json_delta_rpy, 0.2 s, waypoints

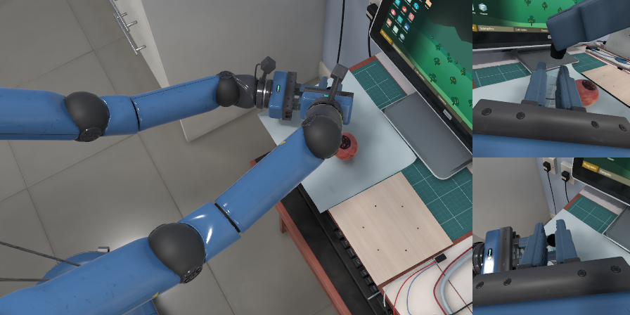R 813 53 146, 54 64 -54, 77 -64 0, 17. L 811 55 87, 79 -61 -2, -61 -79 0, 18. Camera 397 -495 1188, 15 43 -89, 88 -47 -8

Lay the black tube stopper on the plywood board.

{"right": {"position": {"x": -5.0, "y": -37.0, "z": -1.4}, "rotation": {"roll": 0.0, "pitch": 0.1, "yaw": -4.0}, "grip": 0.12}, "left": {"position": {"x": 0.3, "y": -0.2, "z": 0.5}, "grip": 0.59}}
